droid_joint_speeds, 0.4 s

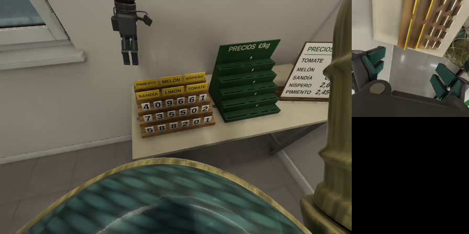R joints 131 -6 73 85 -39 -72 -42, 556 354 326, -11 11 -99, -87 -49 4, 112. Torso joints 541. Base. Head 18 53. Camera 121 23 601, 57 19 -80, 31 -95 0

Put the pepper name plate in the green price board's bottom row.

[-0.02, -0.01, 0.01, -0.04, -0.26, -0.19, 0.01, 0.00, 0.001, 0.000, 0.000, 0.000, 0.00, 0.00]
